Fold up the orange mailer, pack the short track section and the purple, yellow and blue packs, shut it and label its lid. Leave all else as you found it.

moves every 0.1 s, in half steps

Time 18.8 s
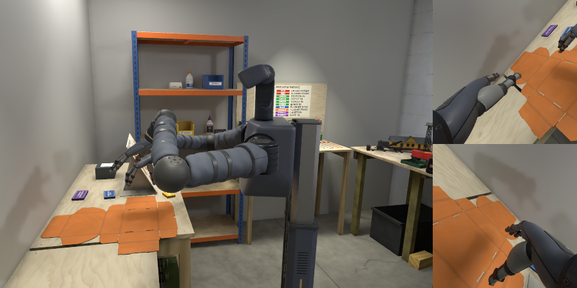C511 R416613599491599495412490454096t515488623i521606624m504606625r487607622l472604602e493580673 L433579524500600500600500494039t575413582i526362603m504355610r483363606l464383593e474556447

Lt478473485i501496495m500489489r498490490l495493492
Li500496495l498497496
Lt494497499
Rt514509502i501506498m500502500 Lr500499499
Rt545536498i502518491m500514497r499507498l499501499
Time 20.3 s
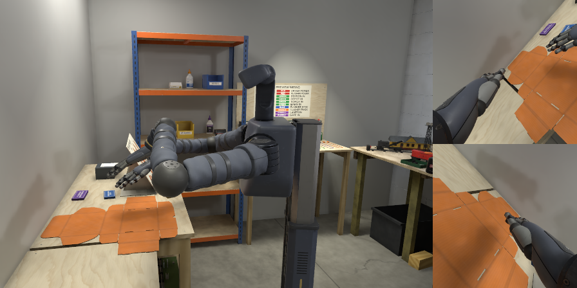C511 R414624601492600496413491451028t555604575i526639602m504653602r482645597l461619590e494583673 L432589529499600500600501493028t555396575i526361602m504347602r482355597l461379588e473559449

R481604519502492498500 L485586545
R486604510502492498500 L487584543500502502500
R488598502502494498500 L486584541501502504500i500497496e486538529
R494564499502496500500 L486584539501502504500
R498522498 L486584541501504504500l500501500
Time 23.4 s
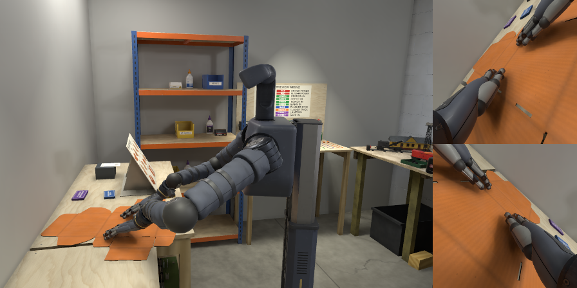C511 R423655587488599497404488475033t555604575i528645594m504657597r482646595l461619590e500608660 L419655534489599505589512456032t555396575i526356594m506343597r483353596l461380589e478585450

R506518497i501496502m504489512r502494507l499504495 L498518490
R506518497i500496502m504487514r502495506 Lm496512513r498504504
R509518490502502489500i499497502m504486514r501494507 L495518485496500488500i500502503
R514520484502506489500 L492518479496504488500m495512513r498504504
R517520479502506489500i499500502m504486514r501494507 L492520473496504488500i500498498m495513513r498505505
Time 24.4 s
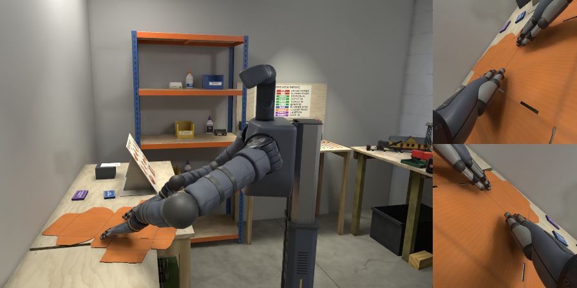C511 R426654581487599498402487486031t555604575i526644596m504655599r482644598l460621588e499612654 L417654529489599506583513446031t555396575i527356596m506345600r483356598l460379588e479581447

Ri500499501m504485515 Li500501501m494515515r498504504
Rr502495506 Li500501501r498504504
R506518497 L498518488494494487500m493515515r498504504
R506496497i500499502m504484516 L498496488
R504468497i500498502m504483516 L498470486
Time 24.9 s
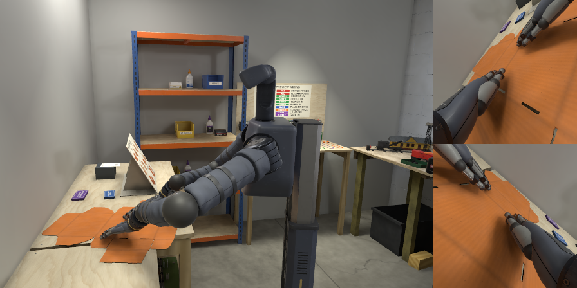C511 R427653581489599499402488486029t555604575i526643597m506653602r483643600l460621588e499612654 L417653529489599506583512446029t555396575i527357597m505348604r482359601l460379588e479579447

R497454507i501500500r501496504e480472511 L493454481m493513512r499499500
R491448518i500501499m500491507r499503497e481466517 L489448480m496511508r501496497l500501500
R488446524m498502499r499505495 L487446480m502498498r501496496
R488450524m497511490r499505494 L489450482m505490491
R492468515m497512489r499502497 L492468487m505488490r501499498l499496495
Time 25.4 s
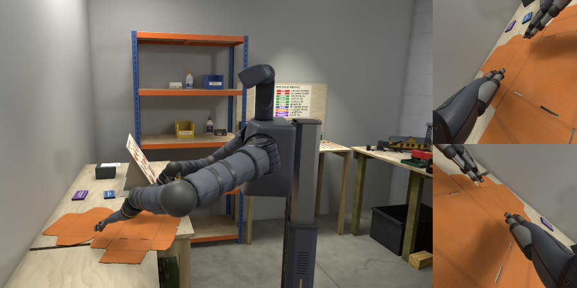C511 R425640585493600499401493485025t555604575i526644597m506643612r483644599l460621588e495605658 L414640523494600504585507448024t555396575i527357597m501357612r482356599l461382591e479570444

Rm498509491 Lm503491491
Rm499506494l500499500 Lm502494494
hold
hold
Rl499504495
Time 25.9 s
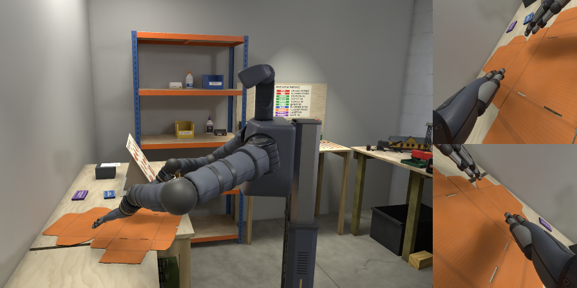C511 R424638586493600499401493485030t555604575i526644597m505654602r482644598l461618591e494604658 L413638523494600504585507448030t555396575i527357597m505346602r483356597l460379588e479569443

Lt502501500i499501501m500501500
Lt517516510i496508509m499519515r500506507
Lt522544528i492518517m499564523r502543523l502516512
Lt504574544i490527521m500599495r505588508l510557514
Rl500502497 Lt462591542i492527517m502588460r507593470l517578487
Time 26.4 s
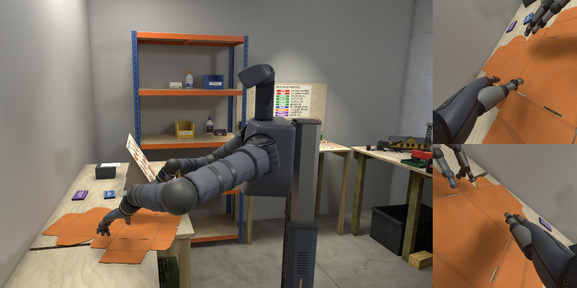C511 R424638586493600499401493485030t555604575i526644597m505654602r482644598l460621588e494604658 L413638523494600503585507448029t574448609i518378616m501430617r486421618l466416608e479569443

Lt442578524i496521511m505548453r505560449l515564459
Lt455543508m503510473r503521461l512526457
Lt479522497m500503492r501503486l506503481
Lt490508497m500500495r500501494l502500494
Rt503499501i500499502m500499501 Lm500501496r500500496l501499497
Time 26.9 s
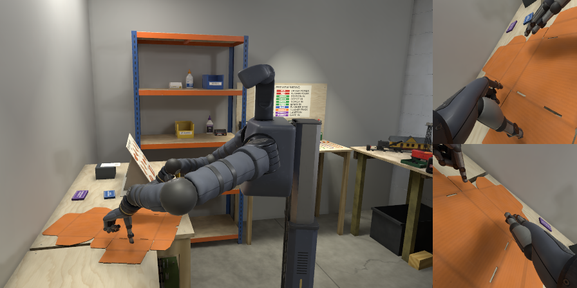C511 R424638586493600499401493485030t555604575i526644597m505654602r482644598l461620588e494604658 L413638523494600504585507448070t519511623i515394624m506457576r490460568l479462562e479569443

Rt518484509i497491509m499481516r500494506 Lr500500498l500500498
Rt522456528i492478520m499433523r502459522l501484511 Lt498501500r500500499l500500499
Rt504427543i490473521m501399494r505413509l509444514
Rt462409542i492473517m502412457r507405467l517421487 Lr500500499
Rt441422524i496480510m501454450r506437447l515437461
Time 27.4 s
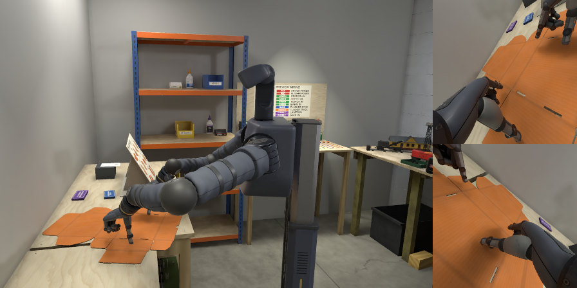C511 R424638586493600499401493485043t555522623i516613621m505547591r489547594l469550593e494604658 L413638523494600504585507448072t515512623i515394624m506457574r490460566l479461560e479569443

Rm500490475l512473461
Rt475478497m501498493l506497480
Rt491492498m501500497l502501493
R493498505500496500500t496508500i500493502l501500496 L495498497t500493501i500507502
R477494518500486500500t498515500i500484502 L485494494500502500500t500489501i500512502
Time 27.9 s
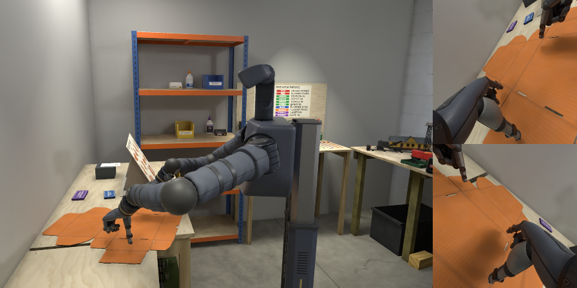C511 R423638586493600499402493483065t516493624i515602625m507543574r490540566l479539560e494604659 L413638522494600504585507448066t515508624i515398625m506457574r490460566l479461560e479569443

R464492528500480502500t499515498i500484498 L474492492500504500500t500488501
R461492533498478502500t499511493i499488495 L472492492500504502500t500489498i500512495
R461492533498476500500t500512486i500489485 L472492490502504502500t500489493i500511491
R461488533498476500500t501511485i501489484 L474490490502504500500t500487484i500513484
R462490530498478502500t500505491i501492488 L472492490500504500500t501489484i501510486
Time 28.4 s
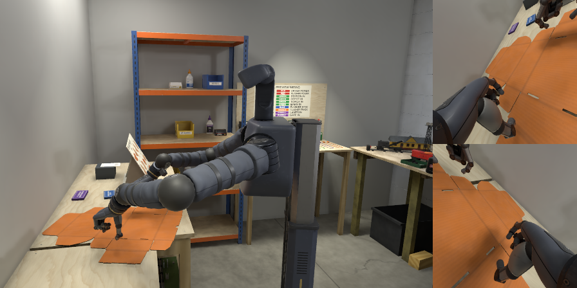C511 R412636595493600497408492462031t516515610i516578610m507543574r490540566l479539560e494597664 L405636520494600505583508445035t516488614i516419613m506457574r490460566l479461560e478567444

R462490530498478502500t500504494 L472492490500506502500t500496491i500503492e491488508
R462492530498478500500t500506498i500496499r500501499l500500499 L472492492t500499498i500499500e491488508
R461492533498478500500t500502499i500499500r500501500 L472494490500504502500t500494499i500505500m500500499r500500499l500499499e489490510
R461496533500478502500 L472496490500504500500t500498498i500502499m500499500r500499500e491496510
R460498531500478502500t500498500i500502500 L472498490502504500500t500493499i501507498m500500499r500500499e490502512
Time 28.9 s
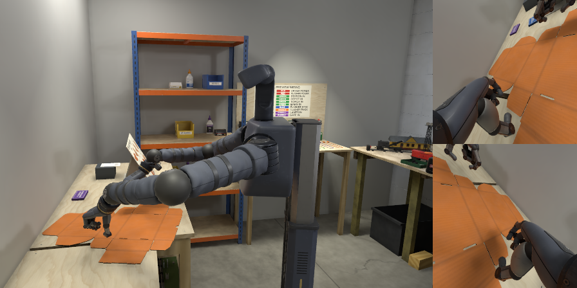C511 R402634604493600494418491443027t516518607i516575608m507543574r490541566l478539559e491591665 L397634517493600505580509441027t516482607i516424608m506456574r490460566l479461559e475564447

R462504529498476502500l501500501 L474504492502504502500t500501499i500499499m500500501r500500501
R464514526498476502500 L474508492500504502500
R471526521500480502500 L477514494500504500500
R484540511500484502500 L481520497500504502500
R492538503500488500500 L489526498500504502500
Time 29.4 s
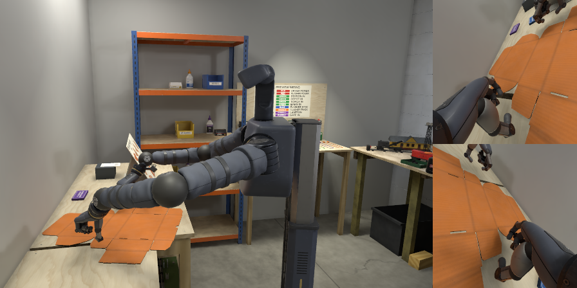C511 R394641609493599492430489429028t516517607i516577607m507543574r490541566l479539560e487592660 L391638516492600506578510438028t516483607i516424608m506457575r490460567l479460559e473567450

R498520500500494500500 L496528499
L498522500500502500500
hold
L500502500
hold
hold
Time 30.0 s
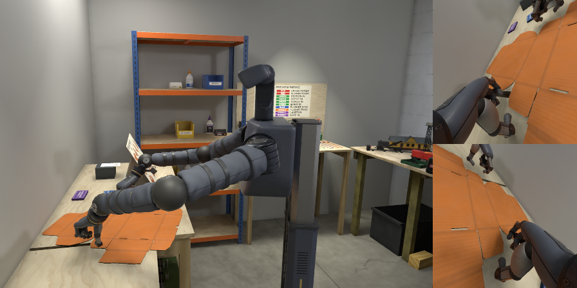C511 R394642609493599492432489428028t516517607i516577607m507543574r490541566l479539560e486593659 L391642516493600506577510437028t516483607i516424608m506457575r490460567l479460559e472570452

R500520498 L500520502
R499538496 L501538504
R499536494 L499538506
R499522494 L497522507
R498510490 L502510510
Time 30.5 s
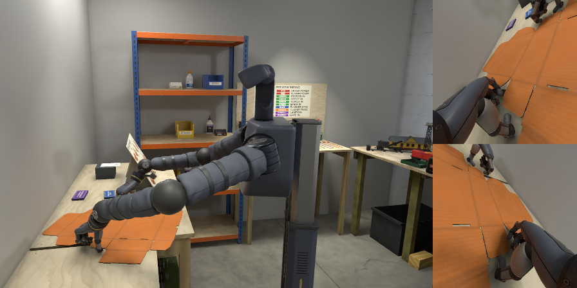C511 R394648608493599492431489428028t515517607i516577607m507543574r490541566l479539560e486595656 L391648517492600506577510437027t515483607i516424608m506457575r490460567l479460559e471574454

R499510484 L502508514
R499510482 L501508516e495496507
R499510484 L498508514t502500500e495494507
Rt503501499 L498508514502500500500
hold
Rt506502499 Lt505499499
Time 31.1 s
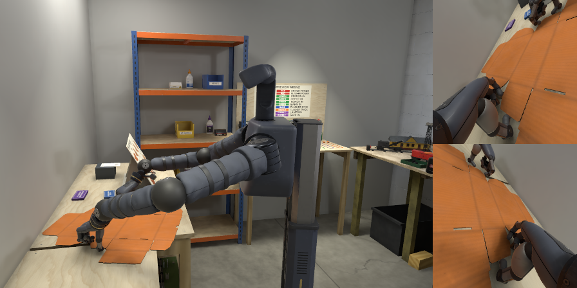C511 R394648606493599493432490428029t513516607i516577607m507543574r490541566l479539560e485595655 L391648519493600506577510437029t512484607i516424608m506457575r490460567l479460559e470573455

Rt506503499 Lt506498499
R498508488t507503499 L498506511502500502500t507498499
R498498488494500503500e503498506 L500498510505500503500t508498499
R500488486491500508500t507503499 L500488510508500509500t508498499
R500478486486500512500t507503498 L500476512512500514500t508498499
R503468483481500517500 L505468515519500519500t508497498
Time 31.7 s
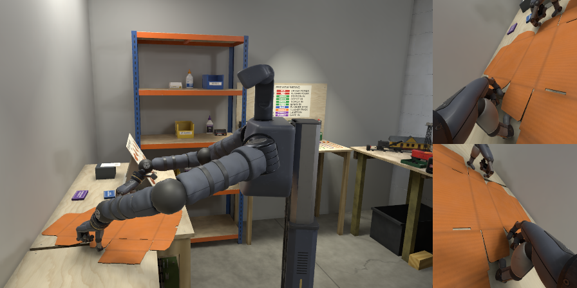C511 R393646606488599488432483428029t514516608i516577607m507543574r490541566l479539560e487596658 L390646519487599510576517437029t513484607i516424608m506457575r490460567l479460559e472573452

R507462481475500522500t507504497 L507462519522500525500t509497498
R506460477472500525500 L508462525525500526500
R505462469472500525500t508503498 L507460533527500528500t510498498
R504466461471500523500 L507462541527500528500
R504474451477500518500t508500499 L504472550522500521500t511501499
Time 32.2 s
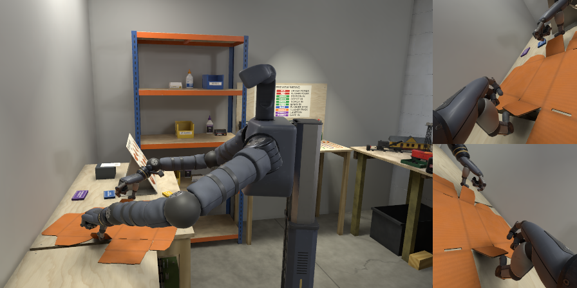C511 R394633601467588466440453435023t517522605i516577607m507543574r490541566l479539560e496602662 L391633524463588530567548444023t515478604i516424608m506457575r490460567l479460559e482581445

R503482443484500513500t507497500 L503482558514500514500t510504500
R501494431t505495501 L503494568t507505501
R496496428498502500500t502496501 L499494569500498502500t500504501
R498508425504502497500t499496501e472492476 L501508571498498498500t498503501
R499524429505500495500t497497501 L501526569495498495500t497503501
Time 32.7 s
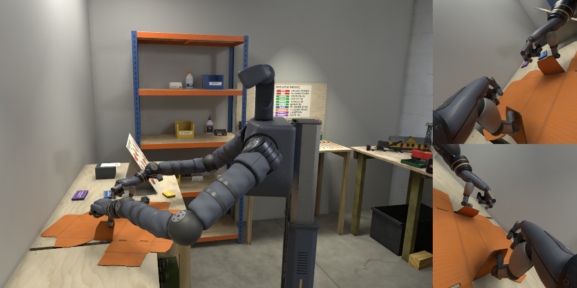C511 R393631583463585461442447439027t523518606i516577607m507543574r490541566l479539560e493604656 L392631542459584535565554446027t523483606i516424608m506457575r490460567l479460559e482596454

R499542443505500495500t496497500 L500540559495500495500t497502500
R497550458 L501548544497500496500
R500546474502500500500t497499500 L500546526t497501500
R500536486t497499500 L500536512t497500500
R501522496 L501522504t496500499
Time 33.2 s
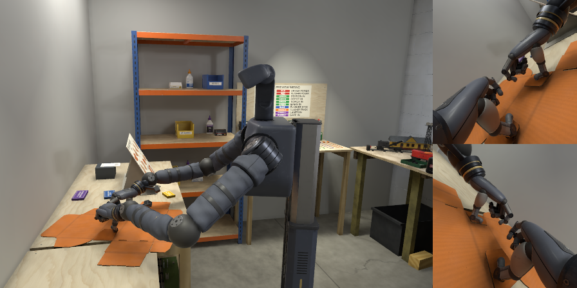C511 R393642573465586464441450437029t517516607i516577607m507543574r490541566l479539560e490607648 L392641552461586533567551445029t518484607i516424608m506457575r490460567l479460559e480603464

R500514500t498500499
R496514501
L494522499
Rt500500499
hold
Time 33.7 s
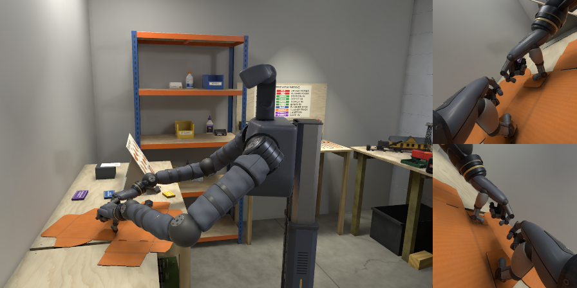C511 R394642573465587464441450437028t516517607i516577607m507543574r490541566l479539560e489607648 L393641552462587532567550445028t515483606i516424608m506457575r490460567l479460559e480603465

R496508503500500498500 L493516497500500500500
R496484511505500495500 L492490487497500496500
R496450523511500490500t500499500 L492458475492500491500
R504424536516500485500 L502428461487500484500
R520418547519500483500 L518420450483502481500t501500500e478408453
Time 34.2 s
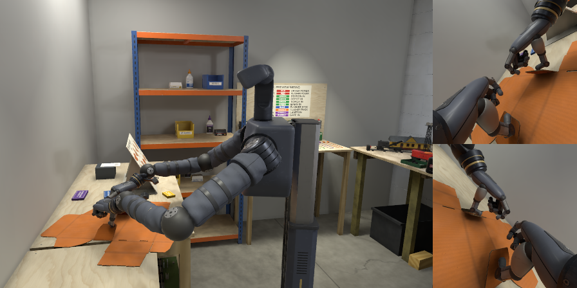C511 R393634578472592471437460433028t516517606i516577607m507543574r490541566l479539560e487600653 L392634547469592526571540442028t516483606i516424608m506457575r490460567l479460559e476594460

R545436551516500485500 L544436448485504484500e503428443
R569462550510500488500 L569460450490506489500e528452435
R581478548507500491500 L581478452492508491500e540466435
R585484547507500493500 L583482452492510491500t499500500e547472438
R584494545507498493500 L585492452492510491500e549476443
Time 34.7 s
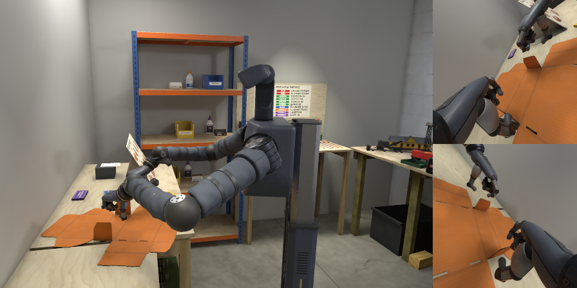C511 R412623592482597482433474430028t516517606i516577607m507543574r490541566l479539560e496592669 L410623533480596517571526435028t517483607i516424608m506457575r490460567l479460559e483580443

R584504545507498491500 L585504450492508491500
R584516543507500491500 L583518452492508491500
R582528541507500493500 L580528455492508491500
R579538540507498493500e561478541 L578538457492508491500
R575548536509498490500e554478534 L572548460492508491500
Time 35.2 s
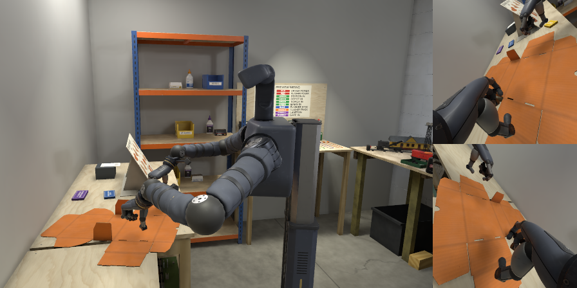C511 R435628604488599488432483428028t516517606i516577607m507543574r490541566l479539560e513587683 L433628520488599511568516428028t516483607i516424608m506457575r490460567l479460559e498575430

R555568525507500491500e539494518 L554566473495508493500
R533576513505500493500 L532576485495506495500
R515552504 L515554493497504494500
R504518501
hold
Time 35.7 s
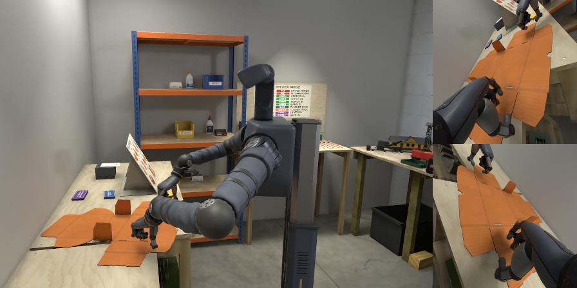C511 R443642607493599492432489428028t516517606i516577607m507543574r490541566l479539560e519587685 L441642516493599509565511424028t516483607i516424608m506457575r490460567l479460559e503577428

hold
R500500500
hold
L498500500
R498500500 L498500500
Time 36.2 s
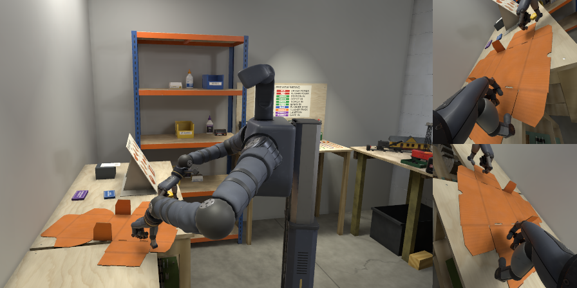C511 R443642607493599492432489428028t516517606i516577607m507543574r490541566l479539560e519587685 L441642516493599508565511424028t516483607i516424608m506457575r490460567l479460559e503577428

hold
hold
hold
R504500485 L502500488
R506500475 L506502475498500500500
R505500481 L505502481
